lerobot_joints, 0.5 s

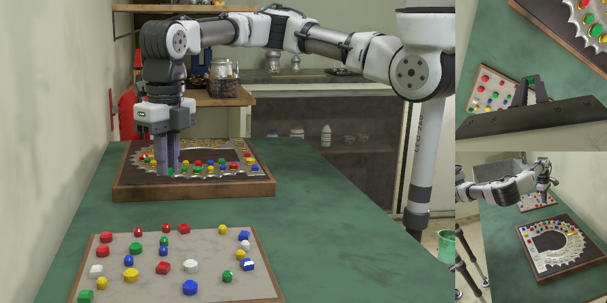R joints 62 100 -90 110 100 -87 -84, 706 -50 103, 0 0 -100, -74 -67 0, 15. Torso joints 596. Base. Camera 743 753 364, -17 -94 -28, -98 18 1
{"j1.pos": 61.6, "j2.pos": 100.4, "j3.pos": -89.7, "j4.pos": 110.1, "j5.pos": 99.8, "j6.pos": -86.6, "j7.pos": -83.8, "grip.pos": 13, "t1.pos": 595.8, "forward.pos": 0.0, "left.pos": 0.0, "turn_left.pos": 0.0}

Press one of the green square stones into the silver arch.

{"j1.pos": 73.0, "j2.pos": 100.7, "j3.pos": -90.8, "j4.pos": 104.5, "j5.pos": 99.9, "j6.pos": -86.7, "j7.pos": -82.2, "grip.pos": 0, "t1.pos": 595.2, "forward.pos": -0.1, "left.pos": -0.1, "turn_left.pos": 0.0}
